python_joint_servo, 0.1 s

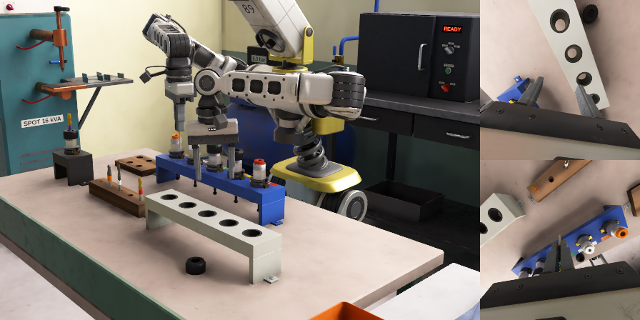R joints 126 20 -107 97 -57 84 -92, 398 -42 213, 0 0 -100, -30 -95 0, 5. L joints 108 42 -99 92 -78 95 -78, 474 214 159, 0 6 -100, 80 -60 -4, 63. Torso joints 345. Base. Camera 1236 1234 561, -61 -74 -28, -77 63 0
right.servo_j([2.196, 0.351, -1.861, 1.700, -0.999, 1.463, -1.608])
right.gripper.move(0.005)
left.servo_j([1.892, 0.734, -1.734, 1.611, -1.368, 1.664, -1.359])
left.gripper.move(0.063)
torso.move(0.345)
base.move(0.000, 0.000, 0.000)

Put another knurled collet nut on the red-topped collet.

right.servo_j([2.222, 0.248, -1.799, 1.693, -0.948, 1.463, -1.502])
right.gripper.move(0.000)
left.servo_j([1.840, 0.713, -1.729, 1.403, -1.413, 1.651, -1.717])
